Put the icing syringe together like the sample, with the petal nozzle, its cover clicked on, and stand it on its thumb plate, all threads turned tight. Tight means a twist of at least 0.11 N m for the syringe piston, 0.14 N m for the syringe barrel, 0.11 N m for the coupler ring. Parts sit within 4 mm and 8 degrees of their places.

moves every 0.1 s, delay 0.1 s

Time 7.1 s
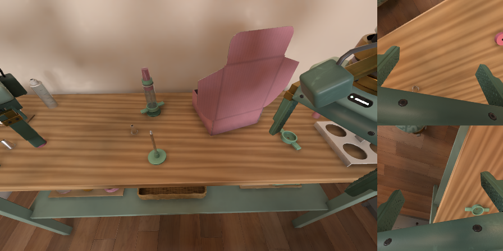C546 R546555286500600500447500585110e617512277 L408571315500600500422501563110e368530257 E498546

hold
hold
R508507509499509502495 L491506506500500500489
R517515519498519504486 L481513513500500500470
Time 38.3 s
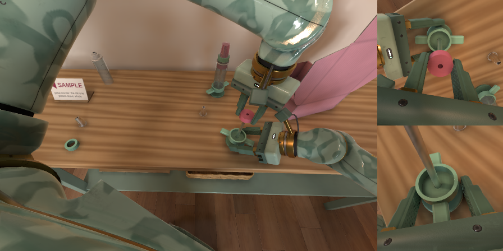C554 R535608316425553541548500588058e616571234 L537580316500600500442500581033e468511330 E529554

L500500499499558501500
L500499499499558501500
L500499499500558501500
L500500499500558500500
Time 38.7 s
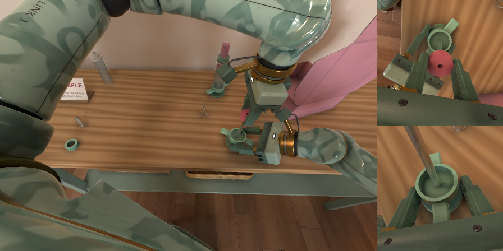C554 R535608316425553541548500588058e616571234 L537580316500600500527500596033e468521334 E529554

L500500499499558501500
L500500499499558501500
L500499499499558501500
L500499499500558501500
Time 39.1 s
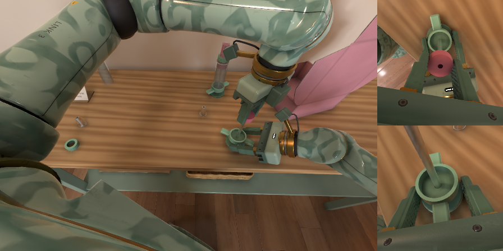C554 R535608316425553540548501588058e616571234 L537580316500600500592500540033e468531335 E529554

L500499499500558501500
L500500499499558501500e504525500
L500500499499558501500
L500499499500558500500
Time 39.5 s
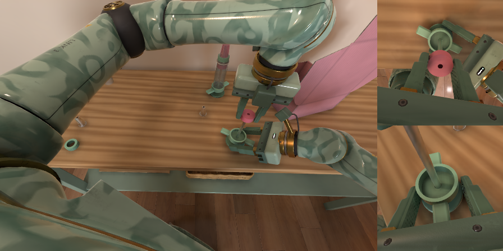C554 R535608316425553540548501588058e616571234 L537580315500600500588500453033e470541335 E529554

L500499499500558500500
L500499499500558500500
L500499500500558501500e502507498
L500500500500558501500e500500500
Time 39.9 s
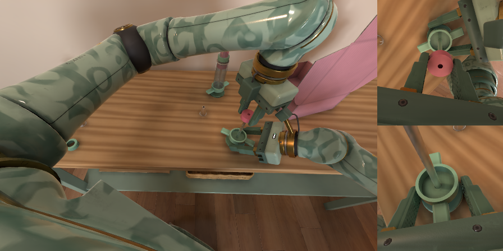C554 R535608316425553541548500588058e616571234 L537581315499600500520500402033e472547334 E529554

L500499499500558500500e498499501
L500499499500558500500e500501500
L500499499500558500500
L500499499500556500500
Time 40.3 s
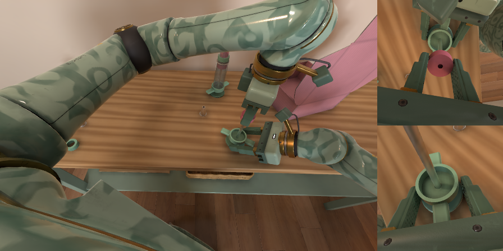C554 R535608316425553541548499588058e616571234 L537580315499600500436500423033e472549334 E529554

L500499499500545500500
L501499500500531500500
L501499499500516499500
L500499499
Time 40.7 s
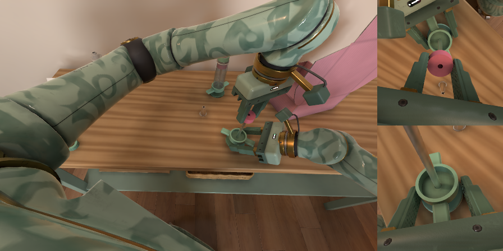C554 R536608316425553541548499588058e616571234 L537581316499600500407499463033e473553333 E529554

hold
hold
L500499499500500499511
hold
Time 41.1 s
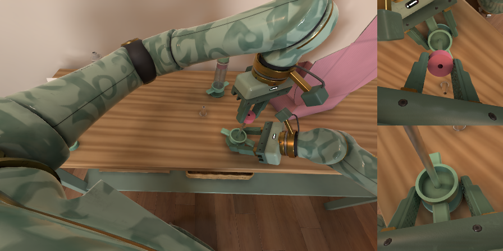C554 R535608316425553541548500588058e616571234 L537580315500600500407500463044e473553333 E529554

L500499499500497500500
L500500500500481500500
L500500500500464499500
L499500500501452499500
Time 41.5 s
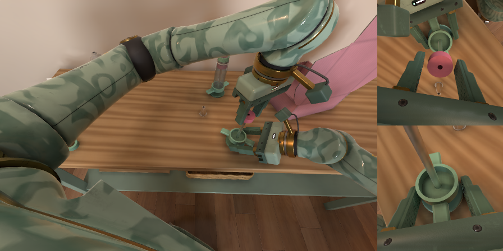C554 R535608316425553541548500588058e616571234 L537581315500600500421500439044e472551334 E529554

L499499500501445500500e495481504
L499499500500442499500
L500499499500441499500
L500499500500442499500
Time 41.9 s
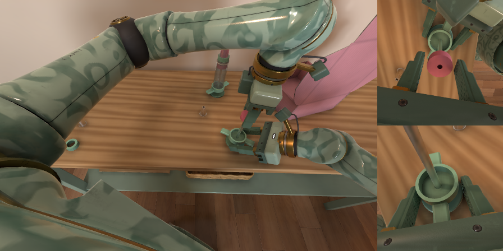C554 R535608316425553541548500588058e616571234 L537581315500600500496500400044e470541335 E529554

L499499500500442499500
L499500500500442499500
L499499499500443499500
L499499500500443500500
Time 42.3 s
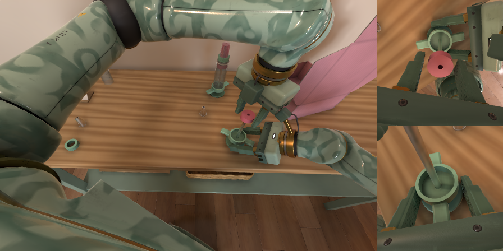C554 R535608316425553541548500588058e616571234 L537581315500600500575500433044e468531335 E529554

L499499500500442500500
L500499499500442499500
L500499499501442499500
L499499500500442500500
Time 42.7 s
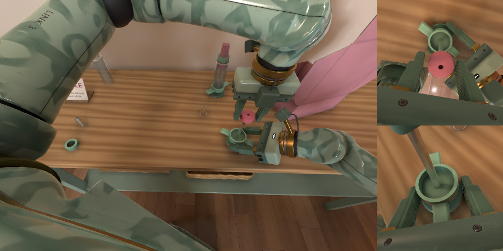C554 R535608316425553541548500588058e616571234 L537581315500600500599500517044e468521334 E529554

L499499500500443500500
L500500500500443499500
L500500499501442499500
L499499500501442500500
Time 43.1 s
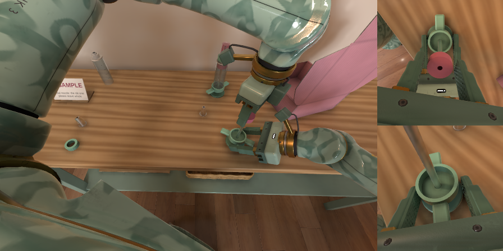C554 R535608316425553541548500588058e616571234 L537581315500600500549500587044e469511330 E529554

L499499500500442500500
L499499500500442499500
L499499500500442499500
L499499499501442499500
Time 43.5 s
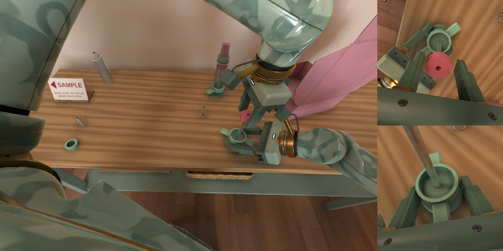C554 R535608316425553541548500588058e616571234 L537581315500600500463500593044e470501325 E529554

L499499499501442500500e502490493
L500499499500443499500e501499499
L500500501500442499500e499501501
L499499500501442499500e499498499
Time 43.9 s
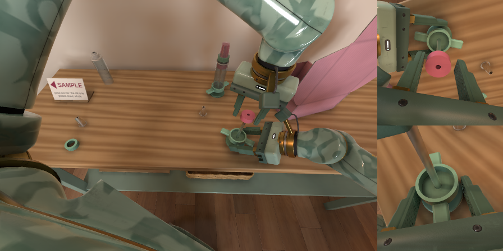C554 R535608316425553541548500588058e616571234 L537581315500600500405500530044e471498323 E529554

L499499499501445499500e501496497
L500499499500456500500
L500500499500469500460
L500500500500484500460
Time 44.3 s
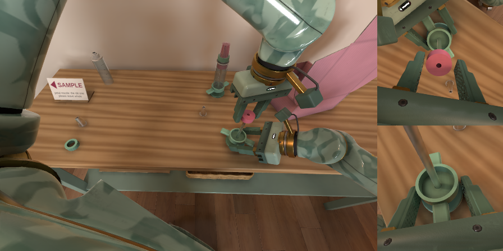C554 R535608316425553541548500588058e616571234 L537581315500600500407500464036e472496320 E529554

L499499500500496500464
L499499500
L499499499500503500500
L500499499500519500500
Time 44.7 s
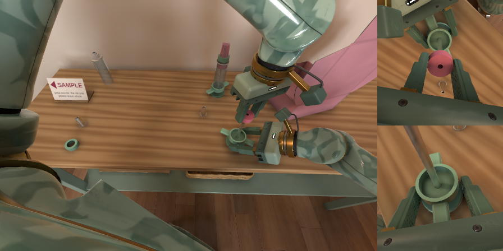C554 R535608316425553541548500588058e616571234 L537581315500600500408500461033e472495320 E529554

L500500499500536500500
L500500499499548500500
L500500499499555501500
L500500499499558501500
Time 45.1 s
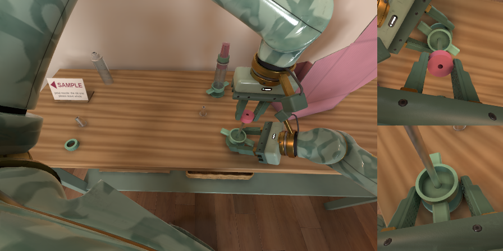C554 R535608316425553541548500588058e616571234 L537581315500600501404500529033e470503326 E529554

L500500499499558501500
L500500499499558501500
L500499499499558501500
L500500499499558501500
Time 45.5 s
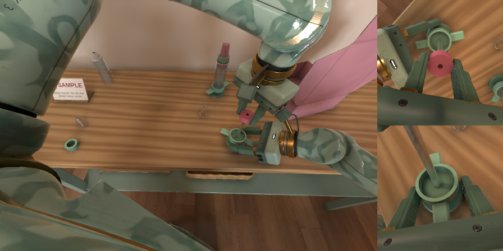C554 R535608316425553541548500588058e616571234 L537581315500600500463500593033e468514331 E529554

L500500499499558501500
L500500499499558501500
L500499499499558501500
L500499499499558500500
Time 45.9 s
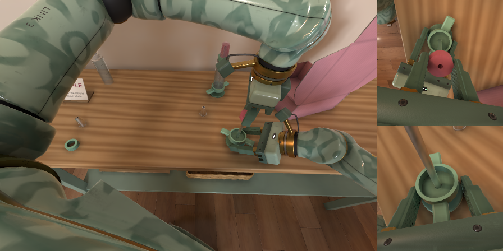C554 R535608316425553540548501588058e616571234 L537581316500600500548500588033e468524334 E529554

L500500499499558500500
L500500499500558501500
L500499499500558501500
L500499499500558501500
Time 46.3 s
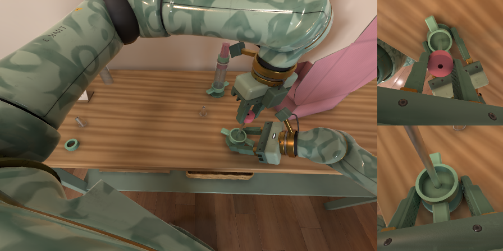C554 R535608317425553540548501588058e616571234 L537581315500600500599500517033e469533335 E529554

L500499499499558501500e504525500
L500499499499558501500
L500500499500558500500
L500499499500557500500
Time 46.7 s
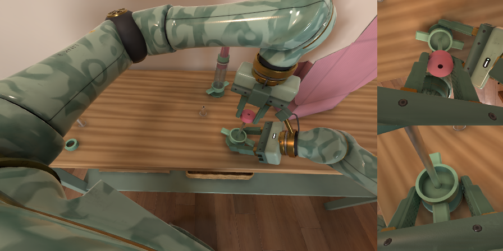C554 R535608316425553541548500588058e616571234 L537581315500600500575500434033e470543335 E529554

L500499499500557500500
L500499500500558500500e502508498
L500499500500558500500e500500500
L500499499500558500500e500498500
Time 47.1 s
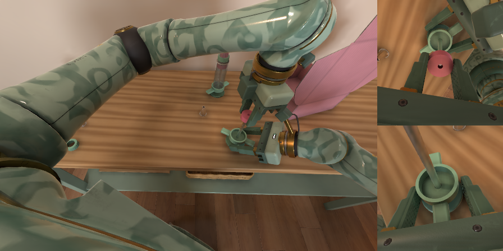C554 R535608316425553541548500588058e616571234 L537581315500600500497500400033e471548334 E529554

L500499499500559500500e500500500
L500499499500559500500
L500499499500556500500
L501499499500545500500
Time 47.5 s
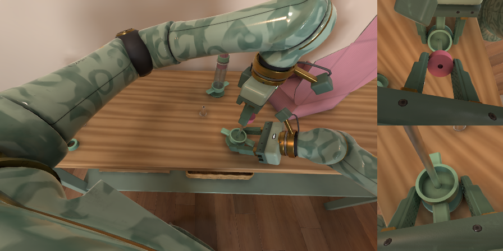C554 R535608316425553541548499588058e616571234 L537581315499600500421499439033e472551333 E529554

L501499499500531500500
L500499499500516499500
hold
hold
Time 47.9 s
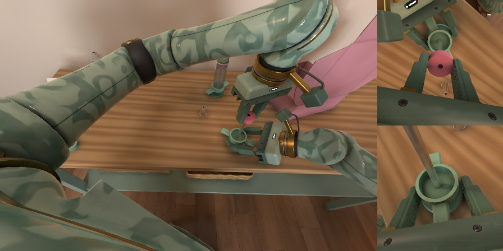C554 R535608316426553541548499588058e616571234 L537581315499600500406499465033e473553333 E529554

hold
R499500500499500500500 L500499499500500499511
hold
hold
L500499500
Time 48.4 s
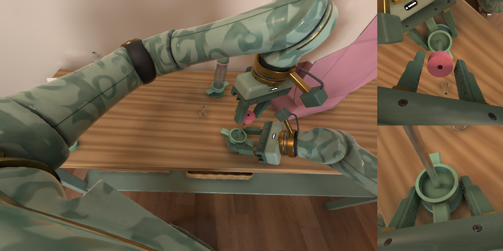C554 R535608316426553540548500588058e616571234 L537581315500600500406500465044e473553333 E529554

L500499500500496500500
L500500500500481500500
L500500500501464500500
L499500500500452500500e495485504
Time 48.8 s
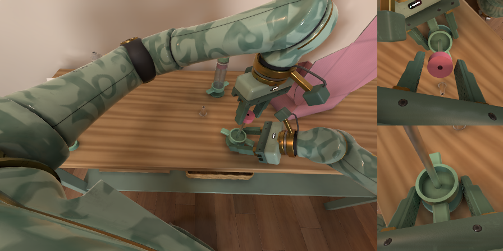C554 R535608316426553540548500588058e616571234 L537581315500600500415500447044e472550334 E529554

L499499500500444499500
L499499500501442499500
L499499499500443499500
L499499499500443499500e495481502
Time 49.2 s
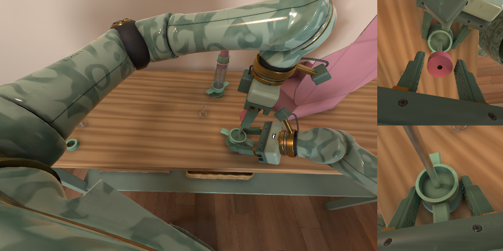C554 R535608316426553540548500588058e616571234 L537581315500600500484500401044e470541335 E529554

L500500500500442499500
L500500500500441499500
L499499500500442500500
L499499500500443500500
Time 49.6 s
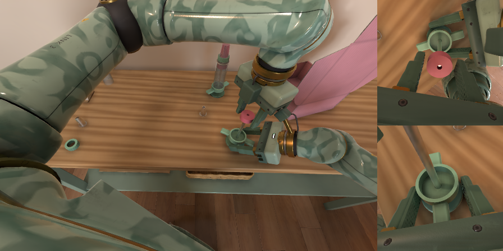C554 R535609317426553540548500588058e616571234 L537581315500600500567500426044e469532335 E529554

L500499500500442499500
L499499500501441499500
L499499499500441500500
L500499499500442499500
